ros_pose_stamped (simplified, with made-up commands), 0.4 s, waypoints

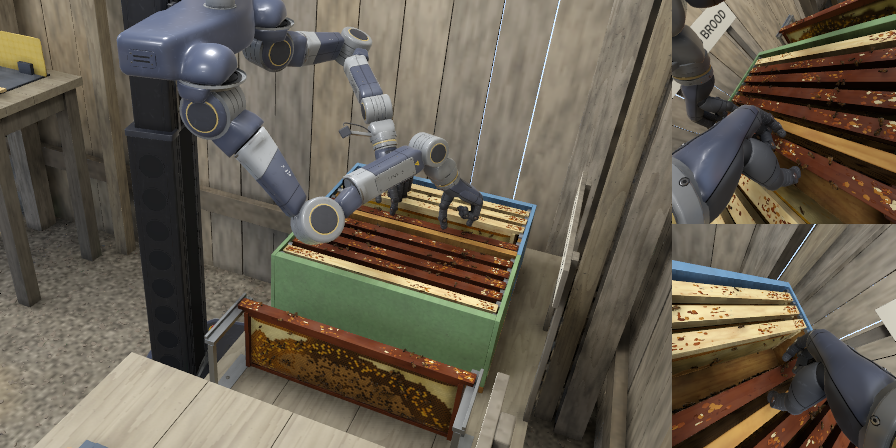R 600 19 198, 0 -1 -100, 90 44 0, 34, tips 15 13 124, 15 80 125, 7 44 74, -10 40 66, -21 39 59. L 424 61 199, -1 -4 -100, -60 80 -3, 33, tips 15 -13 124, 15 -80 125, 6 -43 74, -10 -40 66, -22 -39 60. Base. Camera 477 -1337 983, -11 85 -52, 99 16 6
right_pose: {position: {x: 0.6005, y: 0.0188, z: 0.1984}, orientation: {x: 0.527, y: 0.850, z: -0.003, w: 0.002}}
right_gripper: {position: 0.0337}
right_thumb: {thumb_x: 0.0147, thumb_y: 0.0129, thumb_z: 0.1238}
right_index: {index_x: 0.0153, index_y: 0.0796, index_z: 0.1250}
right_middle: {middle_x: 0.0067, middle_y: 0.0436, middle_z: 0.0738}
right_ring: {ring_x: -0.0097, ring_y: 0.0401, ring_z: 0.0661}
right_little: {little_x: -0.0211, little_y: 0.0395, little_z: 0.0591}
left_pose: {position: {x: 0.4237, y: 0.0610, z: 0.1989}, orientation: {x: 0.314, y: -0.949, z: 0.020, w: 0.012}}
left_gripper: {position: 0.0333}
left_thumb: {thumb_x: 0.0150, thumb_y: -0.0132, thumb_z: 0.1239}
left_index: {index_x: 0.0155, index_y: -0.0797, index_z: 0.1254}
left_middle: {middle_x: 0.0057, middle_y: -0.0432, middle_z: 0.0740}
left_ring: {ring_x: -0.0100, ring_y: -0.0404, ring_z: 0.0662}
left_little: {little_x: -0.0216, little_y: -0.0393, little_z: 0.0598}
base: {forward: 0.0000, left: 0.0000, turn_left: 0.000}

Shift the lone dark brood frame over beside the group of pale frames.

right_pose: {position: {x: 0.5996, y: 0.0180, z: 0.1821}, orientation: {x: 0.527, y: 0.850, z: -0.003, w: 0.002}}
right_gripper: {position: 0.0332}
right_thumb: {thumb_x: 0.0148, thumb_y: 0.0130, thumb_z: 0.1238}
right_index: {index_x: 0.0153, index_y: 0.0798, index_z: 0.1251}
right_middle: {middle_x: 0.0067, middle_y: 0.0436, middle_z: 0.0740}
right_ring: {ring_x: -0.0098, ring_y: 0.0401, ring_z: 0.0659}
right_little: {little_x: -0.0216, little_y: 0.0395, little_z: 0.0584}
left_pose: {position: {x: 0.4236, y: 0.0601, z: 0.1808}, orientation: {x: 0.314, y: -0.949, z: 0.020, w: 0.012}}
left_gripper: {position: 0.0337}
left_thumb: {thumb_x: 0.0150, thumb_y: -0.0129, thumb_z: 0.1238}
left_index: {index_x: 0.0155, index_y: -0.0806, index_z: 0.1254}
left_middle: {middle_x: 0.0062, middle_y: -0.0436, middle_z: 0.0735}
left_little: {little_x: -0.0214, little_y: -0.0394, little_z: 0.0600}
base: {forward: -0.0001, left: 0.0001, turn_left: 0.000}
